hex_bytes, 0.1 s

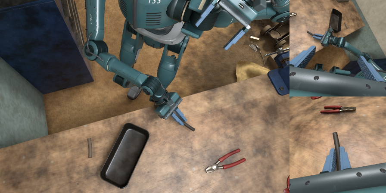R 162 904 244, 64 56 -53, -64 0 -77, 12. L 218 571 435, -58 67 -46, -80 -37 47, 110. Camera 1814, 0 93 37, 100 0 0

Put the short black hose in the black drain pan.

863894782753803875FFF800800800800800800000
